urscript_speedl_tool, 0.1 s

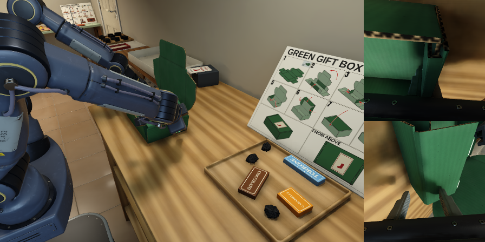R -38 397 681, 11 61 79, -33 -72 60, 55. L -166 458 910, 40 89 22, -48 0 88, 9. Base. Camera 478, -3 52 86, 100 6 0

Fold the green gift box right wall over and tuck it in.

speedl(in_tool([0.024, 0.103, 0.057, 0.23, 0.03, -0.05]), a=5) # right
rq_move(139) # right
speedl(in_tool([0.000, 0.000, 0.000, 0.00, 0.00, 0.00]), a=5) # left
rq_move(237) # left
set_base([0.000, 0.000, 0.00])
